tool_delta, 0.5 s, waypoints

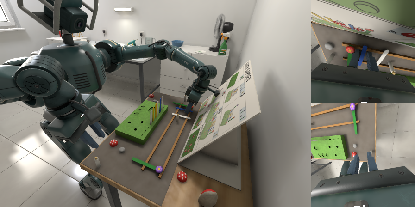R -161 299 285, 20 96 18, -28 24 -93, 24. L 165 415 597, -23 97 11, -43 0 -90, 23. Base. Camera 432, 0 54 84, 100 0 0

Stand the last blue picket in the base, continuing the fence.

R500500500 L500500500500500498477 B500500500
